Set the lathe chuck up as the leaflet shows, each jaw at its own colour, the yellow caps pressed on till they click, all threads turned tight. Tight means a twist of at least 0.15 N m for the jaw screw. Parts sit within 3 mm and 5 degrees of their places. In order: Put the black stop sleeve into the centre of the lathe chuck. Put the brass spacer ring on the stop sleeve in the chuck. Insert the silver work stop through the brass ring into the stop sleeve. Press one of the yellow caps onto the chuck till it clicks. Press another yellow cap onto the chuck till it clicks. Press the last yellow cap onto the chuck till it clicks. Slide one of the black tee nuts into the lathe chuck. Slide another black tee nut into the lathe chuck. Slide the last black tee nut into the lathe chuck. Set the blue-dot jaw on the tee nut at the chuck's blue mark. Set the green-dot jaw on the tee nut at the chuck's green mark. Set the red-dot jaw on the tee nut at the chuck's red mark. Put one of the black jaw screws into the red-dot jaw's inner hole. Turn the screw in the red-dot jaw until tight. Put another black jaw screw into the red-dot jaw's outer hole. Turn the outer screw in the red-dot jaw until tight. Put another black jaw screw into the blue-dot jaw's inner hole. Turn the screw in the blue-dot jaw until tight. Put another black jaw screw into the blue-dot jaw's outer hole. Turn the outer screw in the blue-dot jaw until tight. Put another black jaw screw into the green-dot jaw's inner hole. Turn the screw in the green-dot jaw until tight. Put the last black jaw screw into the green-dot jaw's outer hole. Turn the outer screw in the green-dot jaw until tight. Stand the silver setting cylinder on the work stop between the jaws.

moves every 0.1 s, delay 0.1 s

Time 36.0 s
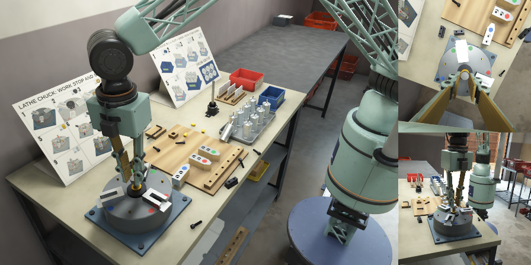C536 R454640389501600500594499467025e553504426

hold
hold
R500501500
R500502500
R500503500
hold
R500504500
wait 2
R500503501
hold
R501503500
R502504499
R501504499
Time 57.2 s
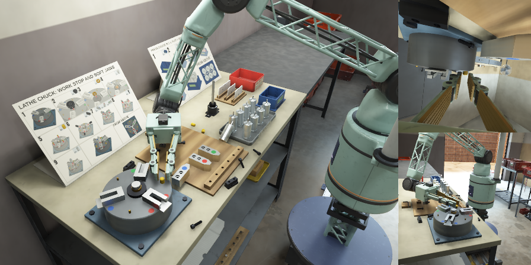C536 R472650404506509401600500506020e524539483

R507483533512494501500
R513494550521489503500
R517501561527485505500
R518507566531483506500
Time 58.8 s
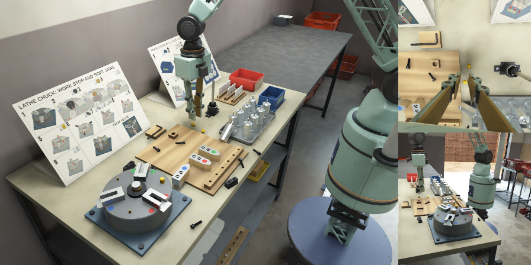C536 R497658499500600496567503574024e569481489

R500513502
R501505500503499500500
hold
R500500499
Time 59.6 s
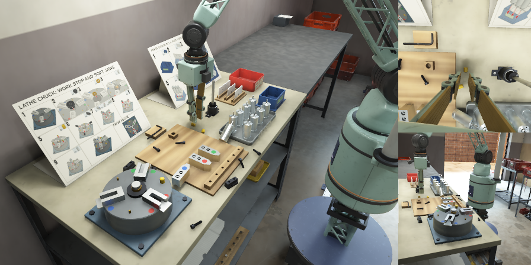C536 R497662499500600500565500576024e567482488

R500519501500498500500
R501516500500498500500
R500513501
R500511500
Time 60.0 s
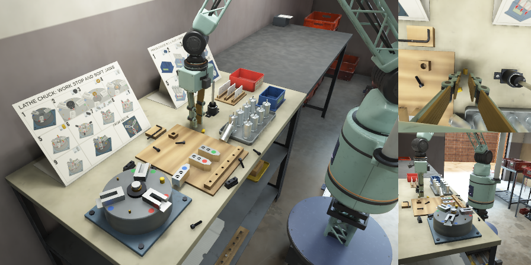C536 R497669500500600500563500578024e562487489

R500506500
R500502500500500500476
hold
R500500500
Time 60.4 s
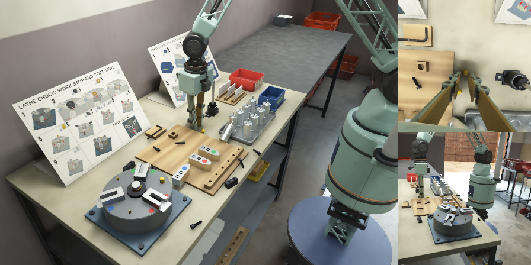C536 R497671500500600500563500578019e561488489

hold
R500498500
R500488499500499500500
R499477497500496500500
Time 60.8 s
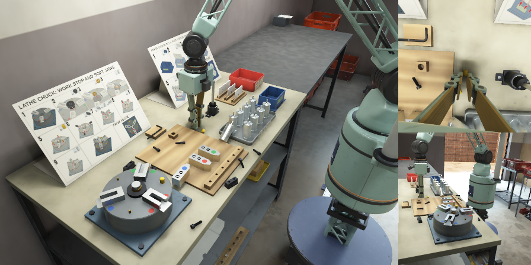C536 R497670500500600500563500578013e562487489

R497469489500484499500
R493468480500472498500
R492470473499464497500
R491474471499461497500
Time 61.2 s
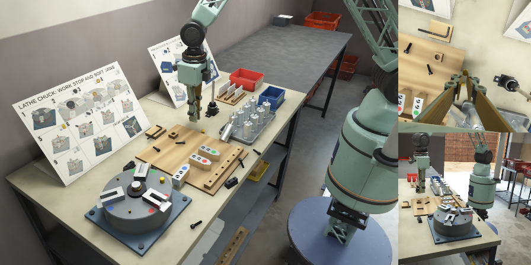C536 R495656493501600500532499595013e569481483

R491478472499460497500
R491478471499460497500
R490479470500460496500
R489479467501460496500
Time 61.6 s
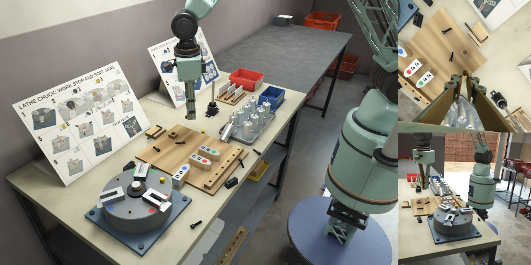C536 R492648482505600502481499598013e570479477

R488481462502461494500
R487483457504462492500
R484488450508465490500
R482493444512469489500
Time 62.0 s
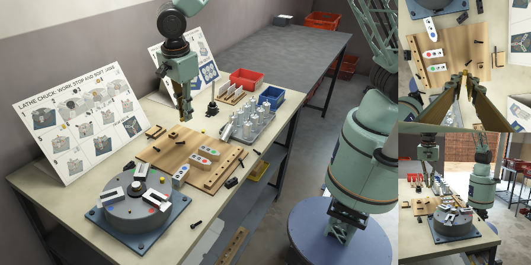C536 R486639463512598513427500569013e567482461

R482497441516474489500
R482500442518477490500
R481501441519479491500
R480502439520479493500
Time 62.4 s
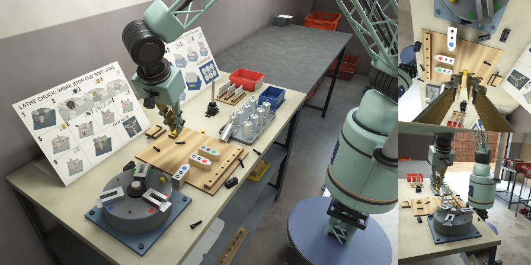C536 R479638442517592536410500543013e560492442

R480502437521478494500
R480502436522477496500
R479502437523477499500
R479502437524477501500
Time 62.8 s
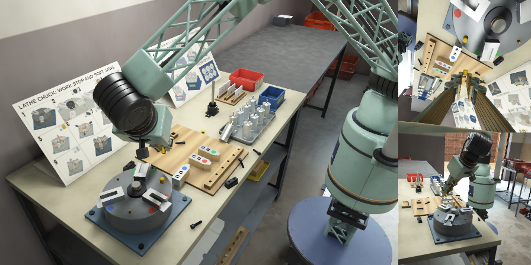C536 R470638413507574567400501509013e553516405

R480503438526477502500
R480505439529478504500
R481507443530481506500
R483509449530484508500
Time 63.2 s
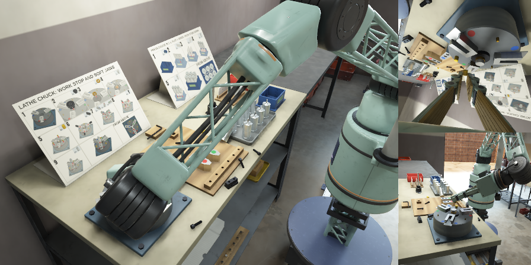C536 R462639388484546588402501482013e555541378

R485509456529485509500
R486511459528486510500
R487513461526487510500
R491517472520490508500
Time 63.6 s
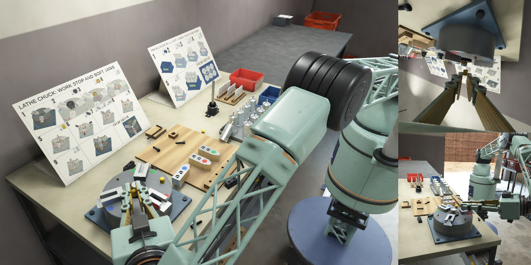C536 R456642370466511593406501466013e557571361

R496519487
R498515497505496503500
R499508500501498501500
hold
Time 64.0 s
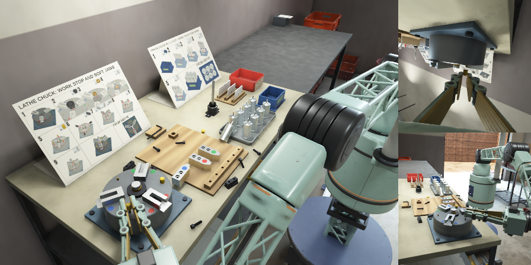C536 R455648366460498592408500460013e557582357

hold
hold
R500502500
R500504500
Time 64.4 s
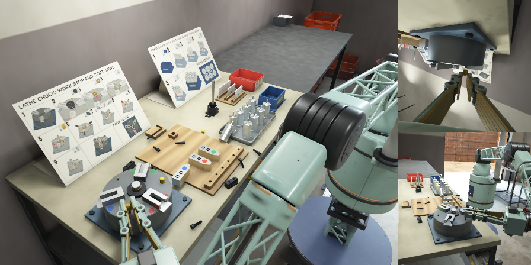C536 R455648366461500592408500461013e557581357

R500505500
R500505501
R500505501
R500506500
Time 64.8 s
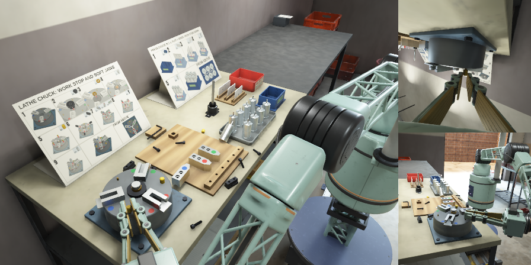C536 R455650367461499592408500461013e557583357

R500506500
R500505500
R500505500
R500507500
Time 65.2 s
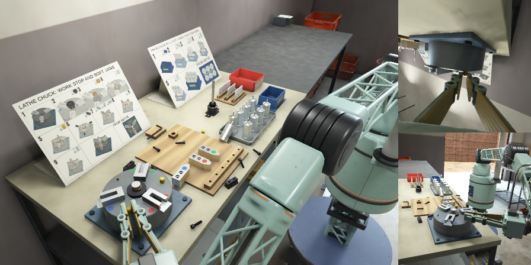C536 R455651366461499592408500461013e557584357

R500509500
R500500500500500500500
R500500500499500499500
hold
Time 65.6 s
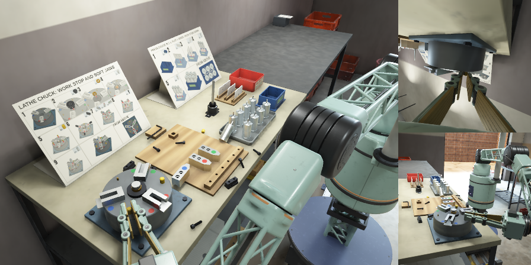C536 R455651367461498592408500461013e557585357

hold
hold
hold
R500500499500500500510
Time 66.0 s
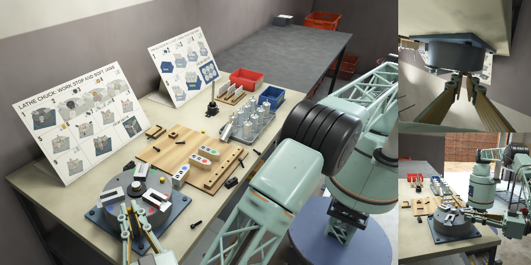C536 R455651367461499592408500461013e557585357

R500500499499500499507
hold
hold
R500501500500500500500
hold
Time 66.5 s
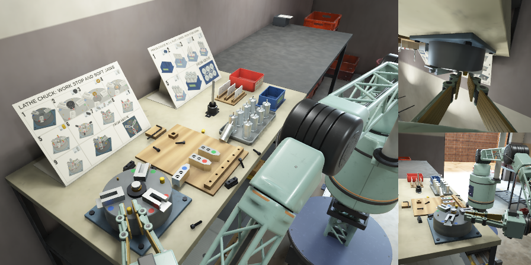C536 R455652366461500592408500461020e557584357

hold
hold
R502489498499500500500
R505479497497501499503
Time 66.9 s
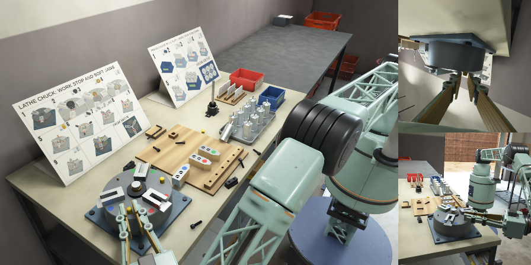C536 R455651366461500592408500461020e557583357

R508476506490502496500
R509482517484503493500
R511484525480504492500
R511487525478505492500
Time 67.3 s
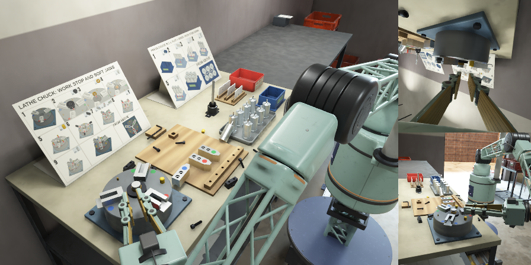C536 R459642372463518591407500463023e560559362

R512488527476507492500
R512488530475508491500
R513489534474509491500
R517488544470516492500
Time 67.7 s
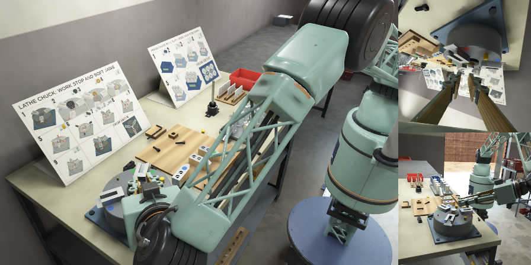C536 R464638384474549583405499470023e561531377

R521488554468524493500
R522491558471532496500
R522495556476537498500
R521499554481540500500
